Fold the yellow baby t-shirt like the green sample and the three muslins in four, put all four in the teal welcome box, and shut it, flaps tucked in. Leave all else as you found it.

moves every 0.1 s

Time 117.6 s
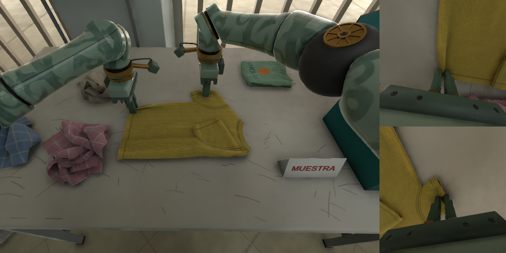C552 R514601365500600501501499600010e549533303 L454602346500600501499501400008e405556295 E500552

R500503496 L499504497
R500503497499500500497 L500503497
R500503497 L500503497500500500500
R500503497
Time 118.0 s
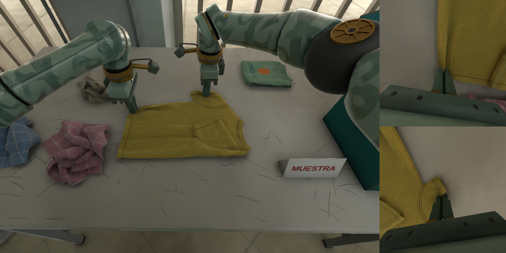C552 R514601364500600501501499600004e551532303 L454601346500600501499501400004e404556294 E500552

R500503497 L500504498
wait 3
R499504498
hold
hold
R500503499
hold
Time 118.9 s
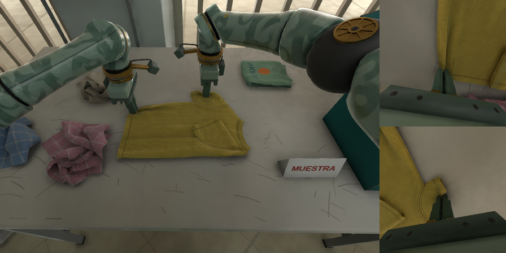C552 R514601364500600501501499600004e551531303 L454602345500600501499501400004e404556294 E500552

hold
hold
R500504499 L499503499
hold
L500504499
R500503499
hold
hold
hold
R500504499
hold
L500503499
hold
R500503499 L500504499
hold
hold
hold
R500504499
L500503499
hold
L500504499
R500503499
hold
hold
hold
R500504499 L500503499
hold
L500504499
R500503499
hold
hold
R500504499
L500503499
hold
R500503499 L500504499
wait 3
R500504499
L500503499
hold
L500504499
R500503499
hold
hold
R500497498501500500500 L500502499501500500500
R500491497502500500500 L500500498502500500500
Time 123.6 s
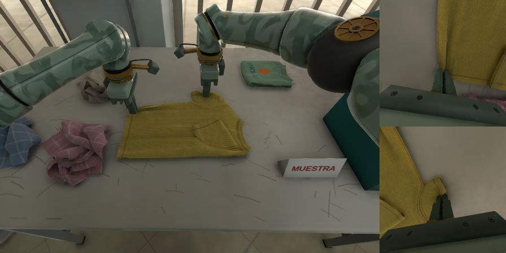C552 R514600363501600501501499600004e552531303 L454601345500600501499501400004e404556294 E500552

R500483494504500501500 L500497497503500500500
R499477492505500501500 L499494497504500500500
R500477489505500500500 L500492497505500500500
R500480487505500500500 L500493496505500500500
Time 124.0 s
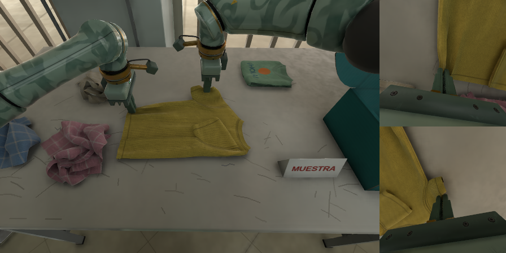C552 R514592360500600508501492600004e560522303 L454599344500600507499507400004e401556293 E500552

R500482484505500500500 L500494496505500500500
R501483481504500500500 L500494495505500499500
R500485479504500500500 L500494494505500499500
R500488478504500500500 L500495494505500500500
